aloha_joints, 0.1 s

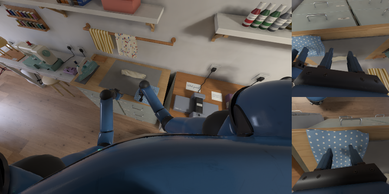R joints -16 13 86 -4 -91 36, 529 -106 913, 13 -3 -99, 36 93 2, 50. L joints -9 3 107 7 -78 -34, 555 109 998, 50 -21 -84, 64 74 20, 44. Torso joints 807. Base. Camera 94 -15 1715, 47 -11 -88, -23 -97 0
[-0.164, 0.052, 1.870, 0.128, -1.357, -0.592, 0.47, -0.273, 0.219, 1.495, -0.069, -1.593, 0.637, 0.54, 0.807, 0.000, 0.000, 0.000]

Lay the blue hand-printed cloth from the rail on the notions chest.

[-0.127, 0.050, 1.884, 0.162, -1.348, -0.661, 0.47, -0.295, 0.195, 1.510, -0.090, -1.602, 0.766, 0.54, 0.807, 0.000, 0.000, 0.000]
